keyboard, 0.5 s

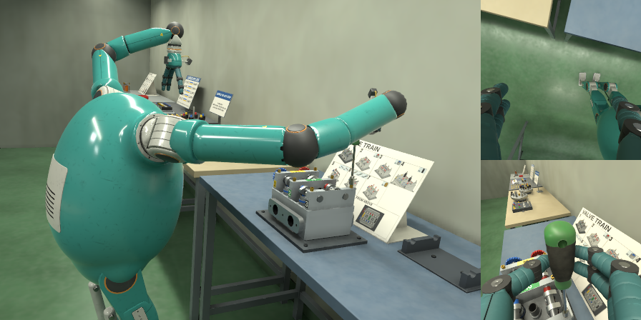R 371 179 1235, -6 40 92, 100 -2 7, 25, tips 0 -21 145, 12 22 146, -12 22 146. L -273 146 1736, 0 100 0, 56 0 -83, 126, tips 0 75 145, 12 -74 147, -12 -74 147. Base. Camera 1400, 2 24 97, 100 -7 0

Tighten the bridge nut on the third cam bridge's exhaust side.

R> d3 r1 w1 e19 x15
